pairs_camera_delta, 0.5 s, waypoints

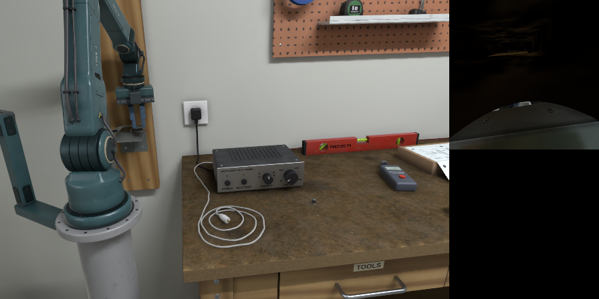R -277 -83 1015, 1 92 40, 96 -12 25, 18. Camera 1271, -3 -94 -34

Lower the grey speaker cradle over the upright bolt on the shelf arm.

position x=+0 y=+6 z=+2 rotation rx=-0.2 ry=-0.3 rz=-0.1 grip=-6
